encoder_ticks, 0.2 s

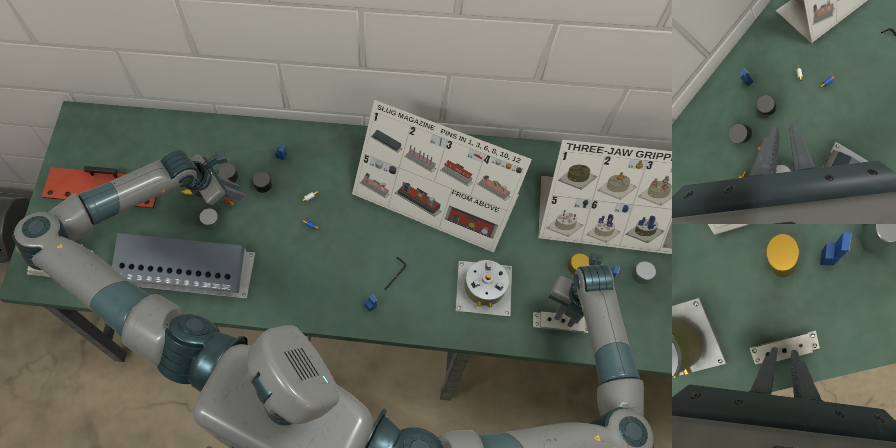R joints 62 55 -71 88 -105 85 35, 620 -422 48, -1 1 -100, -6 -100 -1, 24. L joints 46 84 -60 114 -99 54 -1, 532 473 122, 36 -21 -91, -50 -86 0, 19. Torso joints 827. Base. Camera -92 -252 1846, 35 23 -91, 46 -89 -5
2755,2670,1240,3050,852,3019,2444,24,2571,3007,1370,3347,921,2667,2039,19,827,0,0,2048

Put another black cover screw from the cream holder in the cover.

2741,2665,1235,3042,839,3000,2443,24,2571,3007,1370,3347,921,2666,2040,19,828,0,0,2048
